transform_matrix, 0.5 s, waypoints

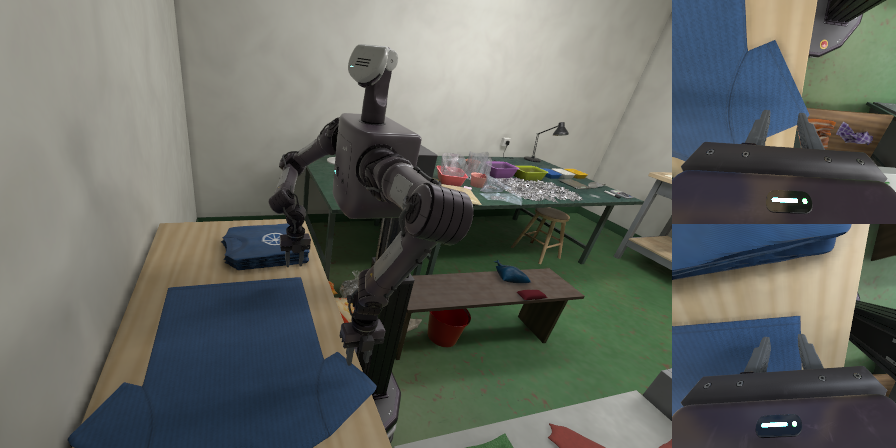R 249 -118 87, 0 0 -100, -100 -2 0, 39. L 134 363 87, 0 0 -100, -100 -2 0, 39. Base. Camera 422 980 852, -25 -85 -46, -97 24 9
right matrix: 0.021 -1.000 -0.002 0.249 -1.000 -0.021 -0.003 -0.118 0.003 0.002 -1.000 0.087; gripper: 0.039
left matrix: 0.020 -1.000 0.005 0.134 -1.000 -0.020 0.001 0.363 -0.001 -0.005 -1.000 0.087; gripper: 0.039
base: 0.000 0.000 0.000

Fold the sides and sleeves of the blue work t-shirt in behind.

right matrix: 0.021 -1.000 -0.002 0.248 -1.000 -0.021 -0.003 -0.117 0.003 0.002 -1.000 0.052
left matrix: 0.021 -1.000 0.005 0.134 -1.000 -0.021 0.001 0.363 -0.001 -0.005 -1.000 0.052
